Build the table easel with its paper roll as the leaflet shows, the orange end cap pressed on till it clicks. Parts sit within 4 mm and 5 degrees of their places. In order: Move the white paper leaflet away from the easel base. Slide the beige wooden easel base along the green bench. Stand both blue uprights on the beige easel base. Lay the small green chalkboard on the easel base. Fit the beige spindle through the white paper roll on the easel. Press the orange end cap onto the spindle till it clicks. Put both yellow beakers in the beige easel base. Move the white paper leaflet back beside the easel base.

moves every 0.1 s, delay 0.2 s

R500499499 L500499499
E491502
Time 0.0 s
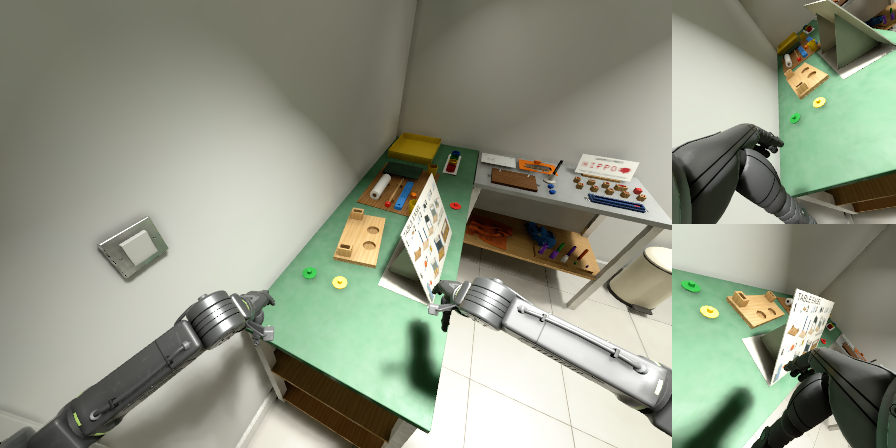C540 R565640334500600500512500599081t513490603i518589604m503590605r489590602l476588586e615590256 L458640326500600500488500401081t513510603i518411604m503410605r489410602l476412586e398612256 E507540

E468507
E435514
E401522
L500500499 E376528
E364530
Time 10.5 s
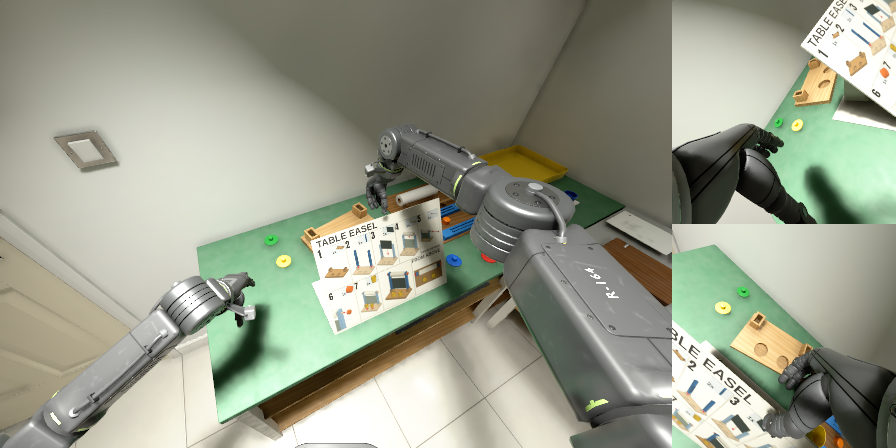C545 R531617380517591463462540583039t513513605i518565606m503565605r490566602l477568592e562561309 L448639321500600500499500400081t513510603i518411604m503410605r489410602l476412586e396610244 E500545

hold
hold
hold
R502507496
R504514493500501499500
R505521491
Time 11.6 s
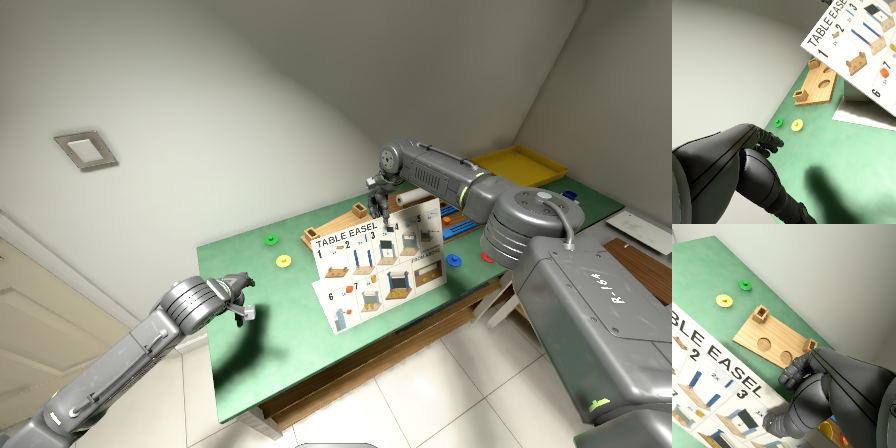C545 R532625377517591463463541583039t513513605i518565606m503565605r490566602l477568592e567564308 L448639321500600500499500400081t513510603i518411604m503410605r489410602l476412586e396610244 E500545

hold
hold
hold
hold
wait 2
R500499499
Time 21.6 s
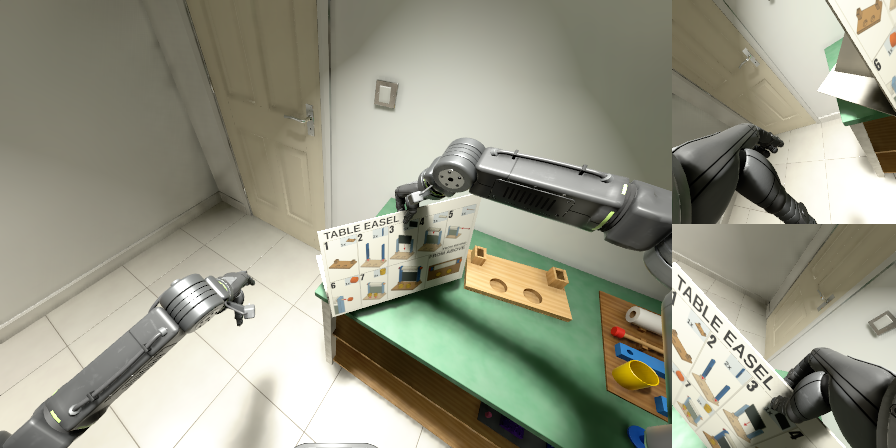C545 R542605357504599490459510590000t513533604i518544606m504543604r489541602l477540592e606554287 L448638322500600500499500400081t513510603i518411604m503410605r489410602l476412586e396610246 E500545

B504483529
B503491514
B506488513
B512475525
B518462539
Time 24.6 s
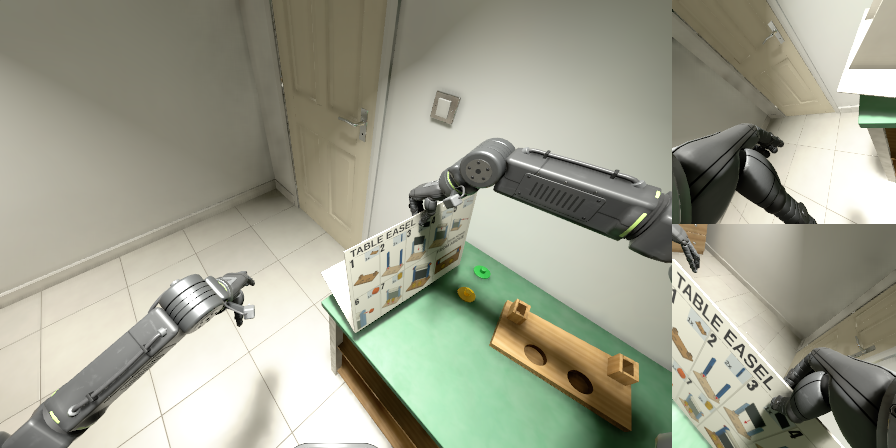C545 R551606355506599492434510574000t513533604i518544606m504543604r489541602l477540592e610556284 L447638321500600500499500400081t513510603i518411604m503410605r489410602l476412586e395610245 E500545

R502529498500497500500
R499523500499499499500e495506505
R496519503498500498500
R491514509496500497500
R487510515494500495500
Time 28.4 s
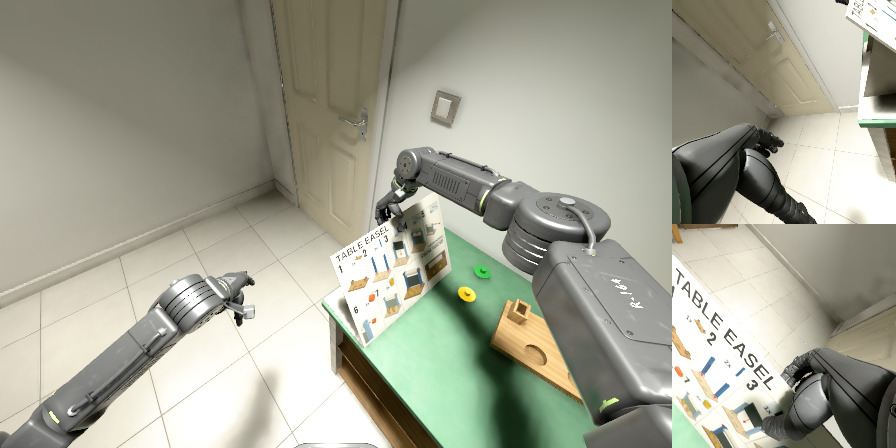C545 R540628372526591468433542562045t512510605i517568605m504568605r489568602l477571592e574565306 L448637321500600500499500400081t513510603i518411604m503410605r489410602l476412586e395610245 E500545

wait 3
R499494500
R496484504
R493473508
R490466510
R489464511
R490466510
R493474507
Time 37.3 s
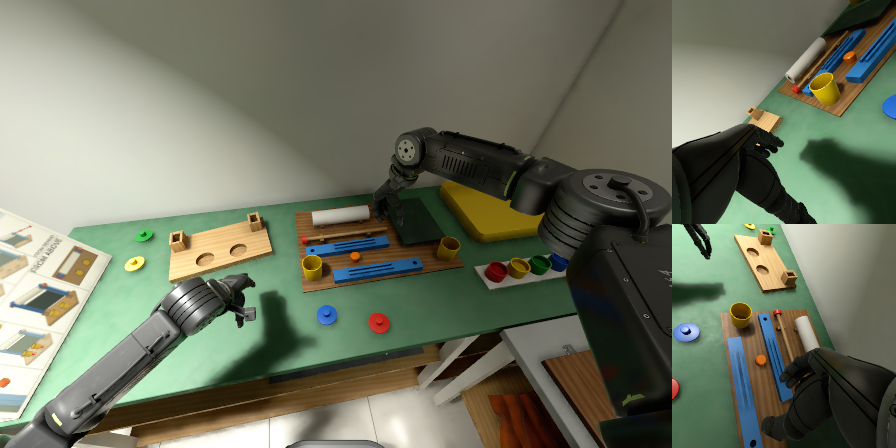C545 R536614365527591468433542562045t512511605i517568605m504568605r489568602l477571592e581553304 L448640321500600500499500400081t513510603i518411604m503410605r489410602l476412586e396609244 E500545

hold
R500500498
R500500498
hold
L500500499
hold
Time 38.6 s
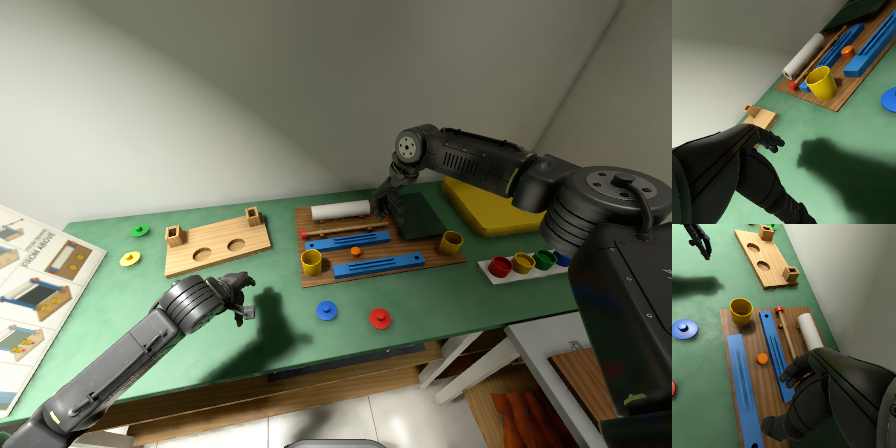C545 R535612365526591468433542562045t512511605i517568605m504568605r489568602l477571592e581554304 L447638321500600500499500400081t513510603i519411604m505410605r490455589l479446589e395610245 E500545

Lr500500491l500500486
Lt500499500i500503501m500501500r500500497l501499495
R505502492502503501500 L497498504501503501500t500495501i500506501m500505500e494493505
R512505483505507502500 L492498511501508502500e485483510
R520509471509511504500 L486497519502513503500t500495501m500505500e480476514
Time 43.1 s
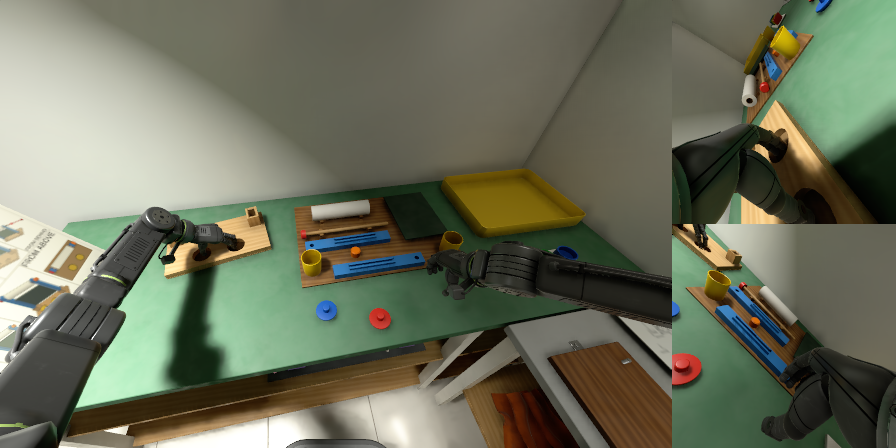C545 R559626327500600500475500597045t512511605i517568605m504568605r489568602l477571592e624560261 L411652372491596525407500463075t513504605i519417605m505417605r491466556l482468550e406593285 E500545

hold
Lt500498500i500503500m500503500
Lt500496500i500505500m500505500
Lm500505500
Lt500496500i500505500m500505500
Lt500496500i500505500m500505500
Lm500505500
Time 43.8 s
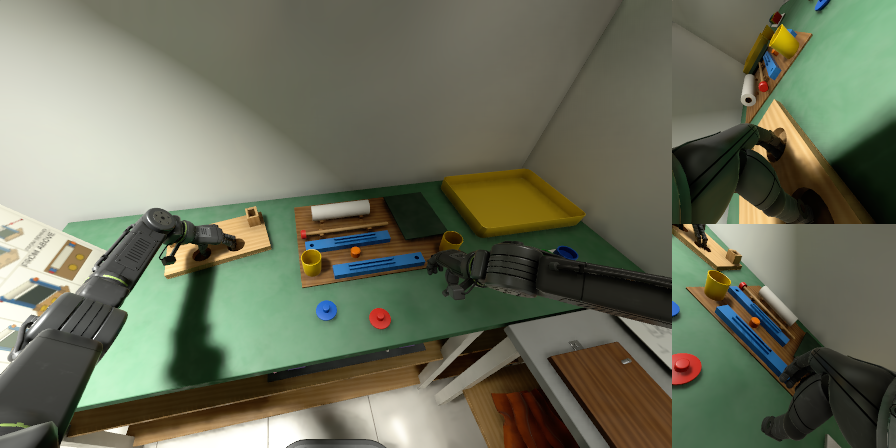C545 R559626327500600500475500597045t512511605i517568605m504568605r489568602l477571592e624560261 L411653372491596525407500464066t513501605i519422605m505422605r491466556l482468550e406593285 E500545

Lt500497500i501505500m500505500
Lt500497500i501505500m500505500
Lt500497500i500505500m500505500
Lt500497500i500505500m500505500
Lt500497500i500505500m500505500
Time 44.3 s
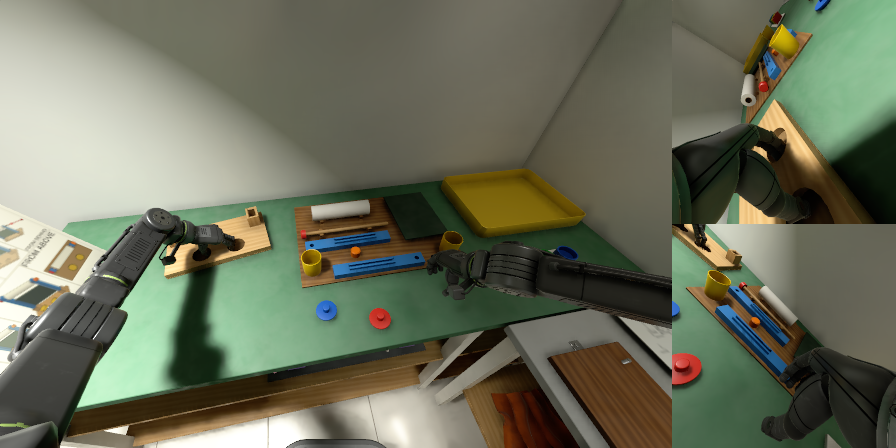C545 R559626327500600500475500597045t512511605i517568605m504568605r489568602l477571592e624560261 L411653373491596525407500464054t513496605i520429605m505429605r491466556l482468550e406593285 E500545

Lt500496500i500505500m500505500
Li500505500m501500500
Lt500496500i500505500m500499500
Lt500496500i500501500
Lt500494499i500503499m500504499
Lt501479497i499511498m500511497r500500498l500499498
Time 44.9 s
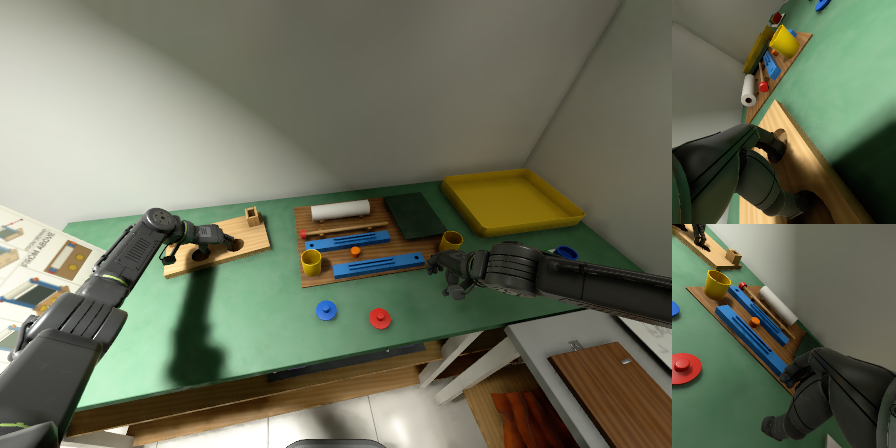C545 R559626327500600500475500597045t512511605i517568605m504568605r489568602l477571592e624560261 L411653373491596525407500464045t513491605i520435606m505433605r491466556l482468550e406593285 E500545

Lt502467491i498519496m499518495l501500498
Lt503463488i498521495m499518494r500500497
Lt504461487i498522494m499519494l501500498
Lt503465489i498520495m500517495r500500498
Lt502472493i499516496m500514496r500500498l500500498
Lr500500498l500500498
Lr500500498
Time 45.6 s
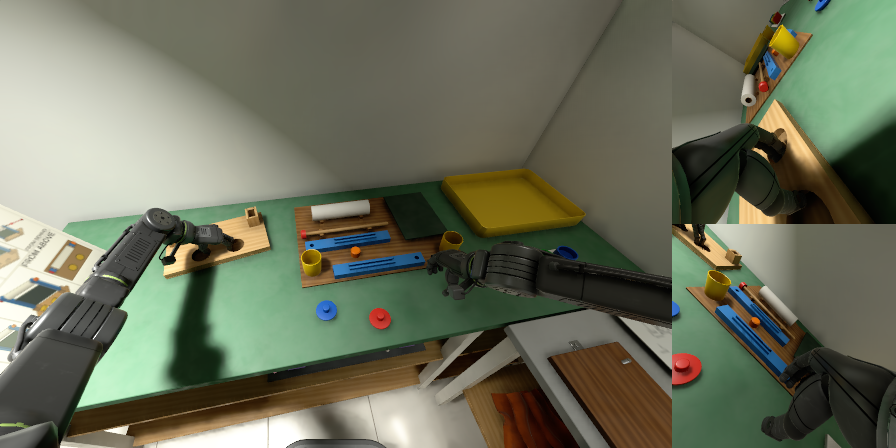C545 R559626327500600500475500597045t512511605i517568605m504568605r489568602l477571592e624560261 L411653373491596525407500464040t513489605i520436605m505436605r492467552l483467547e406593285 E500545

Lt502470492i498517496m499515496r500500498l500499498
L501499495500502500500t503464489i498519495m499517494r500500498
L501499490500504500500t503466490i498519496m499517495r500499498l500499498
L502499484500506500500t503472493i498516497m500514496
L503499480500507500500t503468491i498518496m500515495r500499499l500499499
L503499477500507500500t504465489i498520495m500517494r500499499
L503499476500508500500t504461487i499522494m500519493
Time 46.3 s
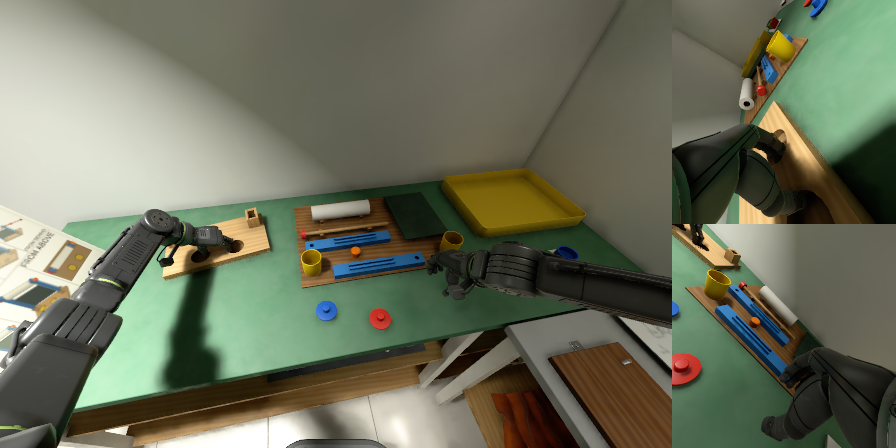C546 R559626327500600500475500597045t512511605i517568605m504568605r489568602l477571592e624560261 L411653370492596525406500467040t513489605i519436606m505436605r492466548l482466543e405594283 E500545

L503499476499508500500r500499499
L503499477499508500500
L503500478499508500500t502461487i498522494r500499499
L503500479500507500500
L503499482500506500500
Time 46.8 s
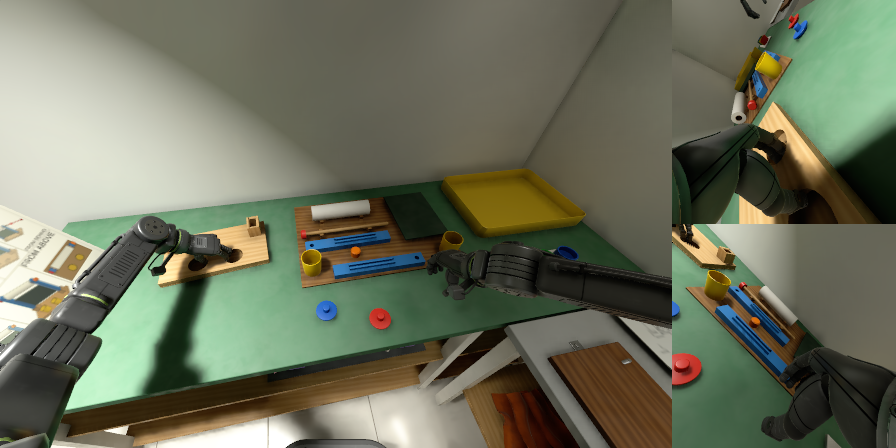C545 R560626327500600500475500597045t512511605i517568605m504568605r489568602l477571592e624560261 L413653362494596526403500477040t514489605i520436606m505437605r492465547l482465543e400596276 E500545

hold
hold
hold
hold
hold
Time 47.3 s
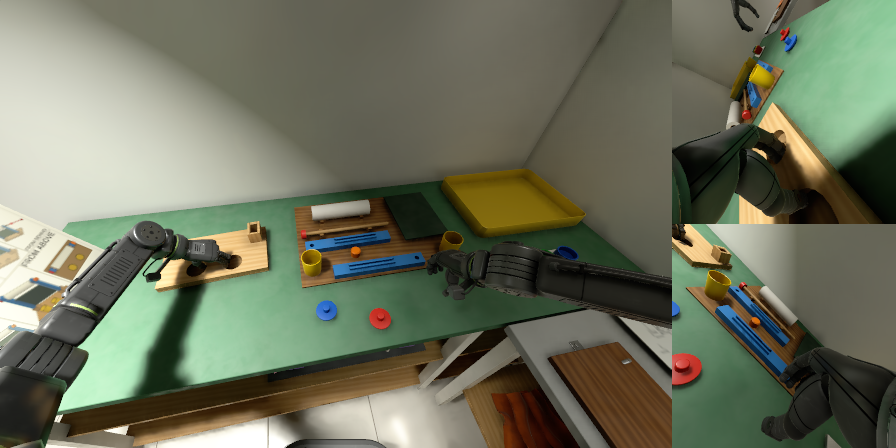C545 R560626327500600500475500597045t512511605i517568605m504568605r489568602l477571592e624560261 L413653358495596526402500482040t514489605i520437606m505437605r492464547l482465543e397597272 E500545

Lt500469492i499516496m500514496
Lt500489499i499506499m500505499
Lt500501500i500499500m500499500
Lt500501500i500499500
L500500499t500501500i500498500m500498500
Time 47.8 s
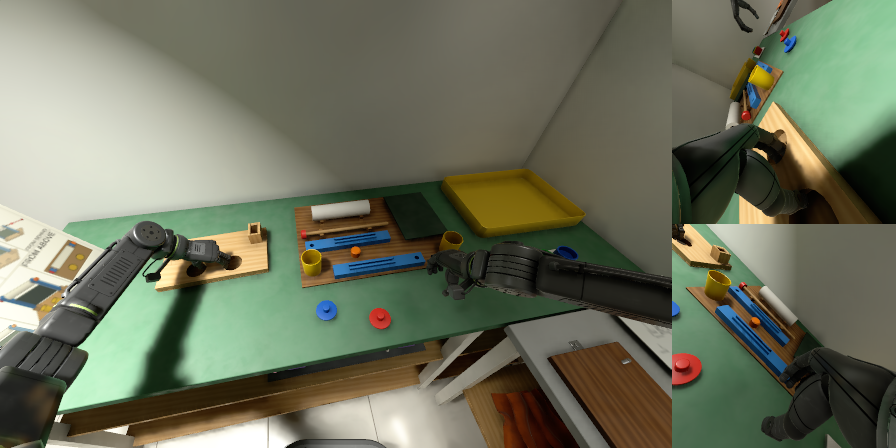C545 R560626327500600500475500597045t512511605i517568605m504568605r489568602l477571592e624560261 L413653357495596526402500482041t514490605i520436606m505437605r492464547l482465543e397597272 E500545

Lt500501500i500498500m500498500
Lt500504500i500494500m500494500r500501501l500500501
Lt499508499i500488500m500490500r500502503l501502502
Lt499511499i500481499m500485500r500501505l500502504
Lt499508500i500482498m500489500l500501503
Lt499504500i500492499r500500502l500500502
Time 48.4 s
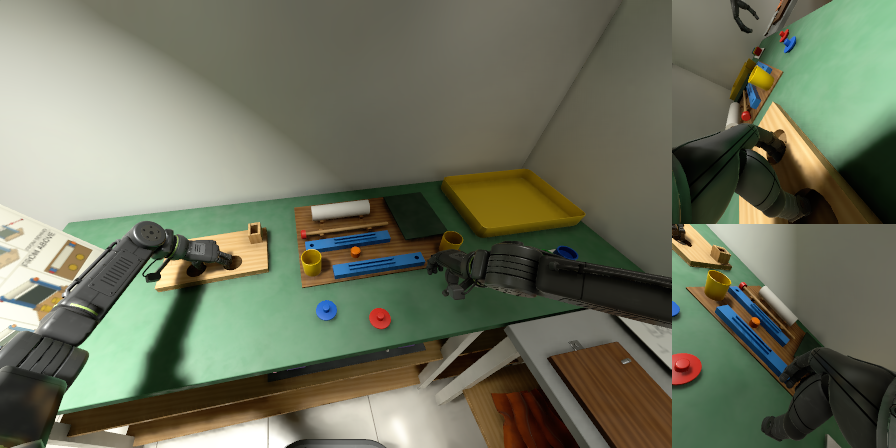C545 R559626327500600500475500597045t512511605i517568605m504568605r489568602l477571592e624560262 L413653357496596526402500483053t514495605i520430606m505430605r492465548l482466544e397597272 E500545

Lt499500500i500502500r500500503l500500501
Li500505501l500500501
Ll500500501
Lr500500502l500500501
Li500501500l501500501
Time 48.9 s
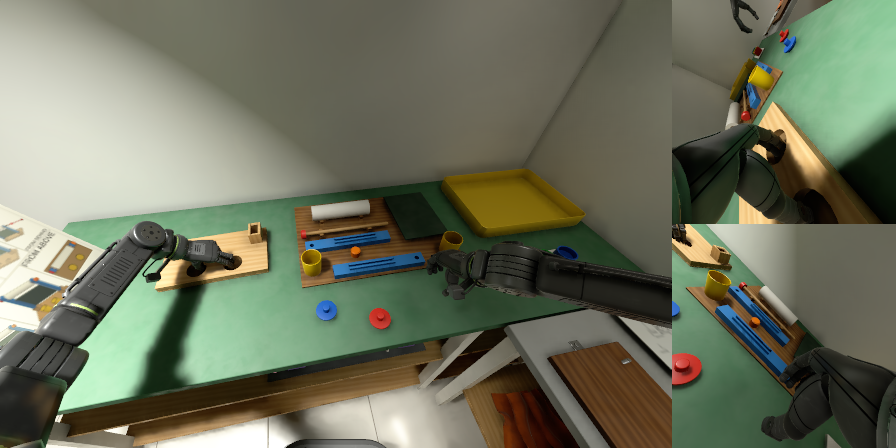C545 R559626327500600500475500597045t512511605i517568605m504568605r489568602l477571592e624560262 L413653357496596526402500483071t513502604i520418605m505419605r492466554l482467547e397597272 E500545

Ll501500502
hold
L500496499
L500484499
L500469499
L500454499
L501446498e484480497
L505446494499495499500e482480493
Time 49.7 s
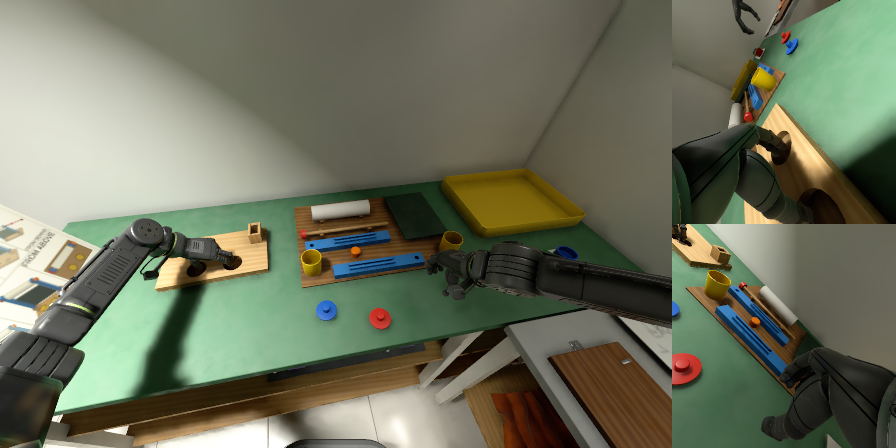C545 R559626327500600500475500597045t512511605i517568605m504568605r489568602l477571592e624560261 L413649357495596526402500483070t513502604i520420605m505419605r492466555l482467550e395596272 E500545

L509451489498489498500
L514464484497483496500
L517477480496479496500
L520486478496477495500
L521490478495476495500
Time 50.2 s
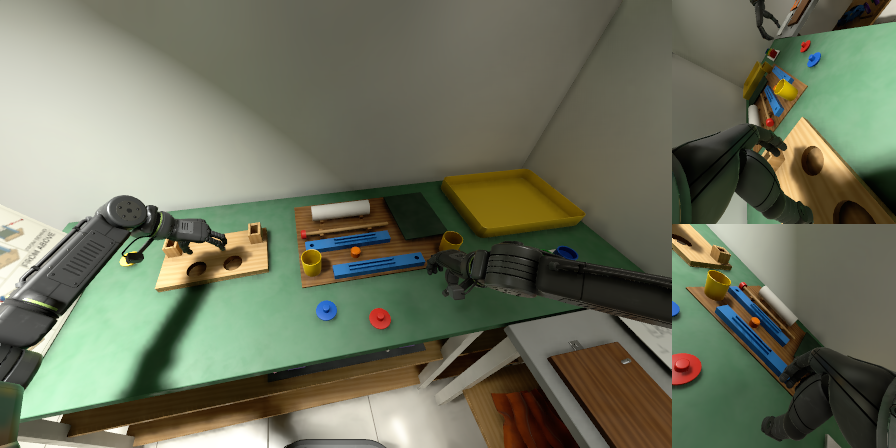C545 R559626327500600500475500597045t512511605i517568605m504568605r489568602l477571592e624560261 L415630355494597524404501473070t513502604i520420605m505419605r492466555l482467550e388589267 E500545

L521491477495476495500
L521492477495475495500
L521492477496475495500
L521492477496475495500
L520491477496475495500
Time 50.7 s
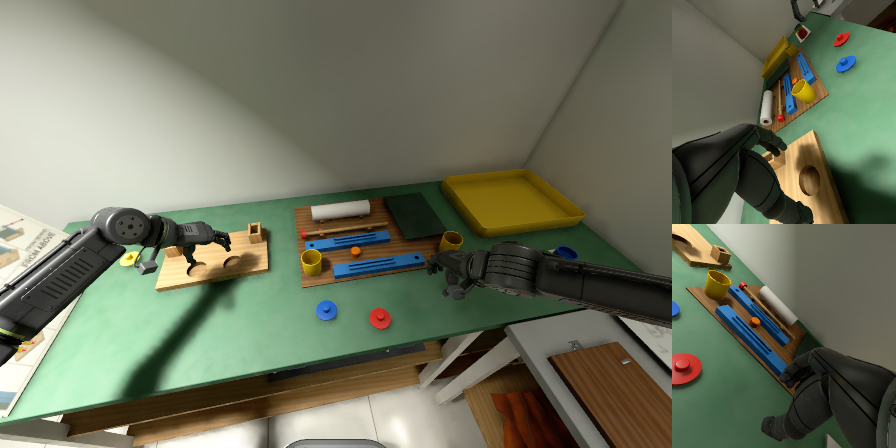C545 R560626328500600500475500597045t512511605i517568605m504568605r489568602l477571592e624560262 L423625346493598516418503443070t513502604i520420605m505419605r492466555l482467550e382586258 E500545

L520491478495475495500
L520492478495475495500
L520492478495475495500
L520492478495476495500
L519493479496477496500
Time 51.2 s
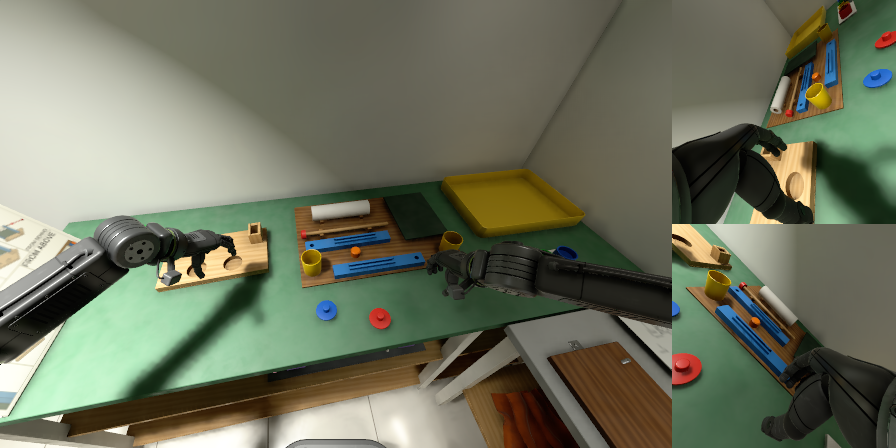C545 R559626328500600500475500597045t512511605i517568605m504568605r489568602l477571592e624560262 L431622337495600508442503419070t513502604i520420605m505419605r492466555l482467550e379584253 E500545

L516493481497480496500
L513494485497483497500
L508496490
hold
hold
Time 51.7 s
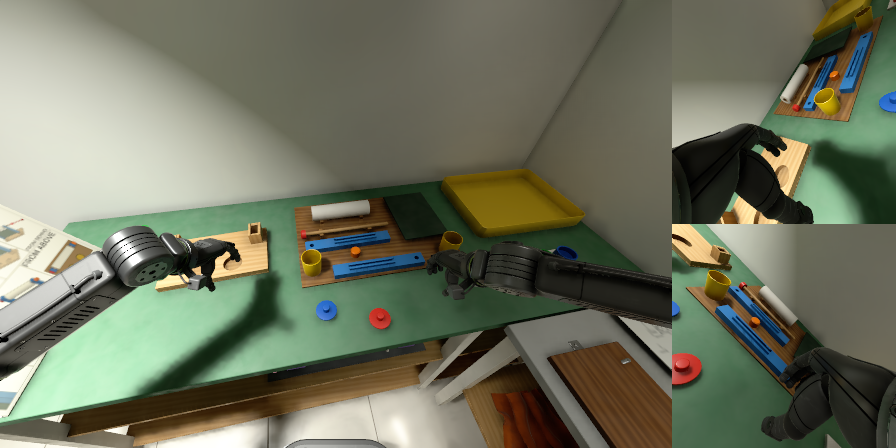C545 R559626328500600500475500597045t512511605i517568605m504568605r489568602l477571592e624560262 L438620330499600501469501405070t513502604i520420605m505419605r492466555l482467550e380586252 E500545

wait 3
Lt500501500i500499500r500501501
Lt500504500i499496500m499497500r500502510l501502505
Lt500507500i498494500m499494500r498491534l500500522
Lt500507499m498492500r495463545l497480539
Lt500505499i499495499r497444535l492452534
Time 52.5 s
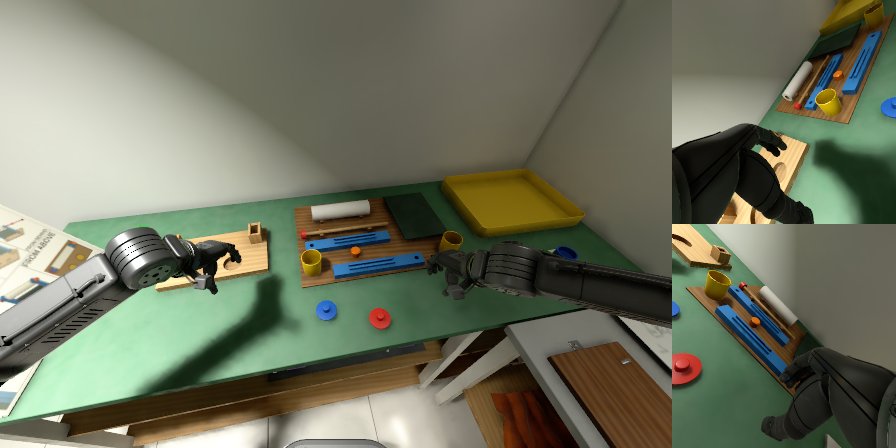C545 R559626328500600500475500597045t512511605i517568605m504568605r489568602l477571592e624560262 L439619328500600500473500404072t512503604i520418605m505419605r492467557l483467551e381587253 E500545

Lr499457516l493446515
Lr501473501
Lr501490499l500486495
R502498499 L503500500500499500500t500498501i500503501m500502500r501500499l501506503
R511494499 L514500503500498500500t500492501i500508501m500508500r500510499l501506503e507505514
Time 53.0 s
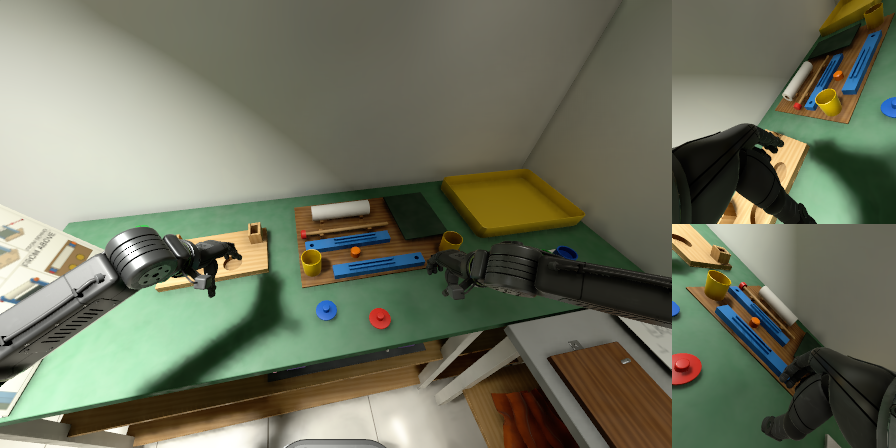C545 R559626328500600500475500597045t512511605i517568605m504568605r489568602l477571592e624560262 L439619328500600500473500404081t512511603i518411604m503411606r489418603l476422590e381587253 E500545

R522490499 L528501508500496500500t500489501i500512501m500511500e514509527
R534485499 L544502513500494500500t500488501i500512500m500511500r500510500l500502501e523512542
R540483499 L555503517500492500500i500504500m500504500r500505500l500503501e532511554
R539483499 L563503520501492500500i500504500m500505500e535499563
R533485499 L567502521501491500500t500503499m500501499r500501500e536480570
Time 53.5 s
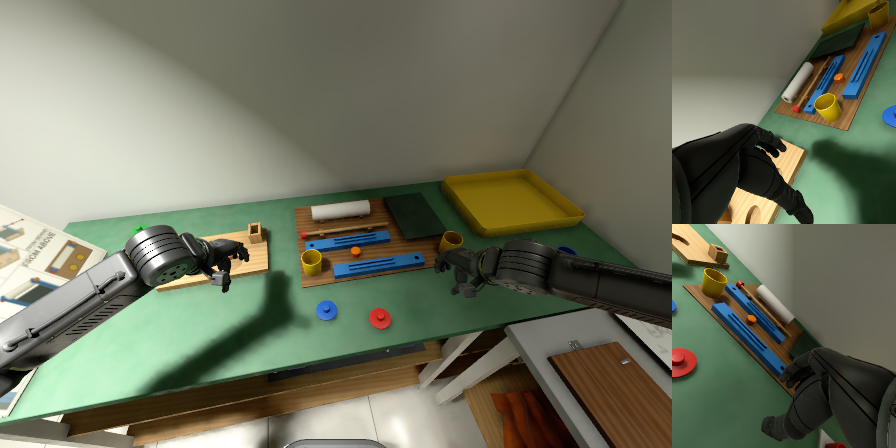C545 R564625328500600500475500597045t512511605i517568605m504568605r489568602l477571592e626559257 L445620330500600500476500403071t512503604i518421606m503419605r489422602l477421590e384590260 E500545

R522490499 L567502521501491500500t501491501i499511500m500507500e539464573
L566502521501491500500t500498500i500501500m500502500e546456571
L565503521501491500500t500491500i500504500m500503500e553455565
L565503521501491500500t501478496i500509499m500506499e560459557
R500499499 L565503521500491500500t500504499i500497500m500499500e567463549
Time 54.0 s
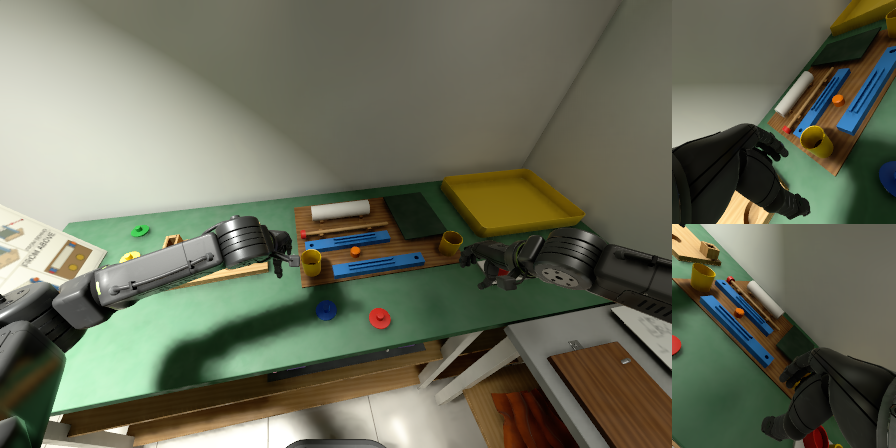C545 R577619327500600500475500597045t512511605i517568605m504568605r489568602l477571592e628557247 L472621339500600500489500401051t513493606i517431606m503427605r489426602l477424591e399583286 E500545

L565502520500491500500t500507499e573466541
L566502520500491500500e576466533
L566502520501491500500t500506500e580468525
L566503521501491500500e584469517
L566503521501491500500e586479508
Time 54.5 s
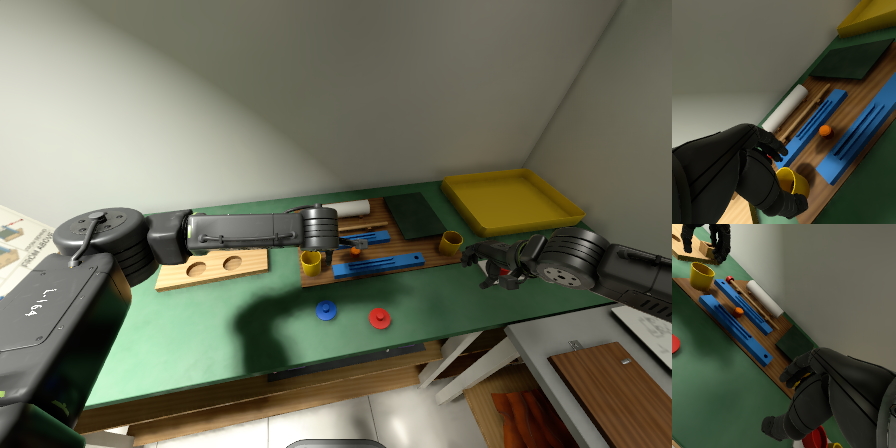C545 R577619327500600500475500597045t512511605i517568605m504568605r489568602l477571592e628557247 L499623347500600499502499400053t513493604i518427606m503427605r489426602l477424591e426568306 E500545

L563508520501491499500e581500499
L557515518501492499500e571524490
L542528511501494499500e554539486
L525539506e537545484
L511543501e522543485
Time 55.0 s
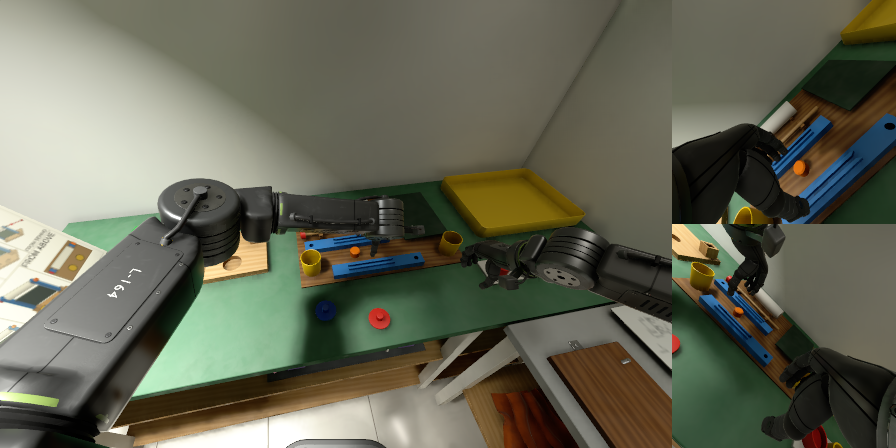C545 R577619327500600500475500597045t512511605i517568605m504568605r489568602l477571592e628557247 L525626356499600500514500401056t513495605i518427606m503426605r489426602l477424591e457563309 E500545

L503540499e513538487
L499528498e508527491
L498516498
hold
hold
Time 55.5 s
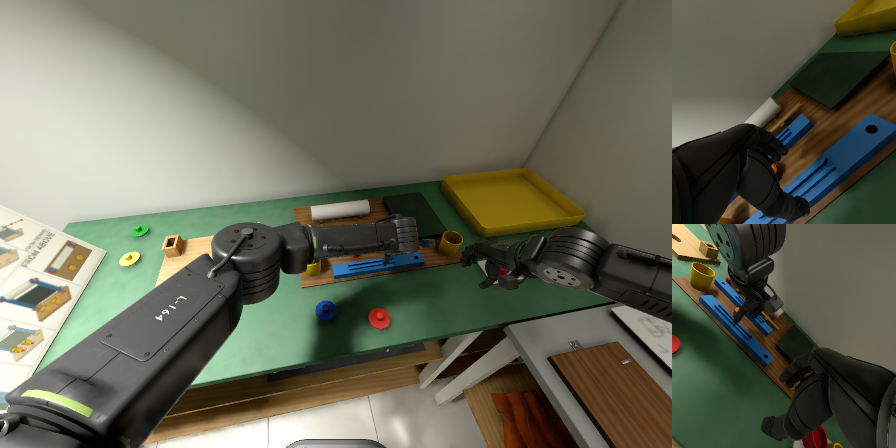C545 R577619327500600500475500597045t512511605i517568605m504568605r489568602l477571592e628557247 L531640358499600500517500401056t513495605i518427606m503426605r489426602l477424591e468577304 E500545

hold
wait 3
R498499499 L498499499
hold
hold
hold
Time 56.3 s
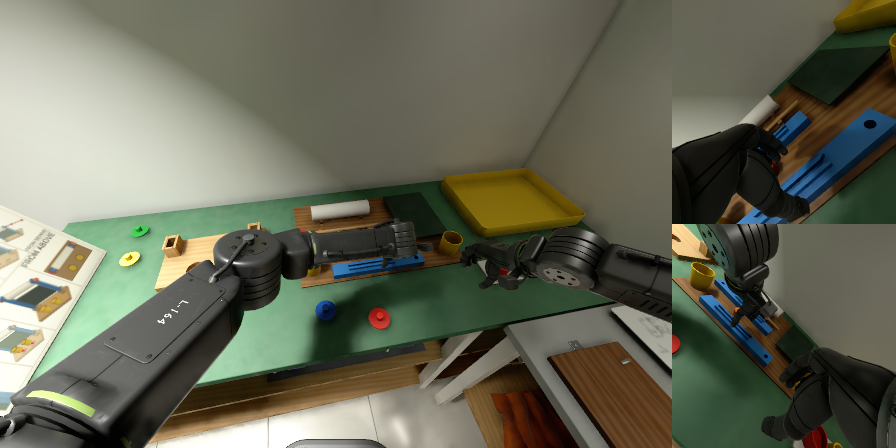C545 R577619327500600500475500597045t512511605i517568605m504568605r489568602l477571592e628557247 L531642358500600500517500401056t513495605i518427606m503426605r489426602l477424591e468579303 E500545

L498511499
L498522498
L498529498e509521489
L498528498500499500500e510521488
L499519498
hold
